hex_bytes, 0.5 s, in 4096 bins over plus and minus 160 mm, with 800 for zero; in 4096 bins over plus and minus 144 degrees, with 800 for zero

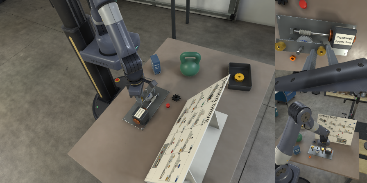R -109 725 541, 0 100 -1, -20 -1 -98, 29. Base. Camera 1541, -13 77 62, 99 17 0

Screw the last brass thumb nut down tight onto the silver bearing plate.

7F98028018007FD4ACBD1800800800
